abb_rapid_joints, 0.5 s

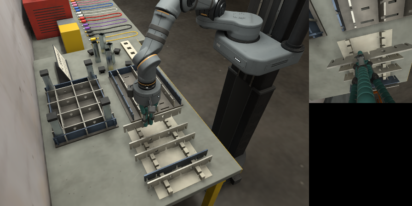R joints 41 -69 59 81 -12 46 77, 569 108 73, 1 0 -100, -87 -50 -1, 11. Torso joints 878. Base. Camera 806 684 783, -30 -65 -70, -91 42 0
MoveAbsJ [40.9,-69.4,58.8,81.0,-12.3,46.1,76.7], vmax, fine, tool0;
g_MoveTo 11.0;
Set_torso [877.5];
Set_base [0.0,0.0,0.0];

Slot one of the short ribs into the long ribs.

MoveAbsJ [49.9,-69.7,49.6,90.3,-12.3,46.3,68.1], vmax, fine, tool0;
g_MoveTo 0.1;
